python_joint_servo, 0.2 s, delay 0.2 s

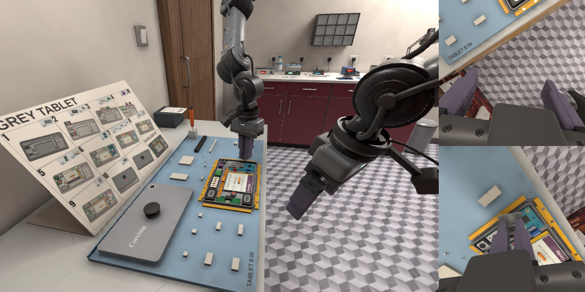R joints 44 22 -114 91 -45 -41 -84, 217 -84 56, -1 2 -100, -81 59 1, 11. L joints -57 20 -3 122 -23 -46 -12, 109 214 138, 18 -21 -96, -77 -64 0, 94. Torso joints 727. Base. Camera 254 511 395, 7 -88 -47, -100 -8 -1
right.servo_j([0.775, 0.379, -1.982, 1.583, -0.789, -0.720, -1.463])
right.gripper.move(0.011)
left.servo_j([-0.997, 0.340, -0.056, 2.125, -0.410, -0.807, -0.205])
left.gripper.move(0.094)
torso.move(0.727)
base.move(0.000, 0.000, 0.000)

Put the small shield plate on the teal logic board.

right.servo_j([0.825, 0.244, -2.127, 1.523, -0.757, -0.680, -1.783])
right.gripper.move(0.009)
left.servo_j([-0.997, 0.341, -0.055, 2.125, -0.411, -0.806, -0.204])
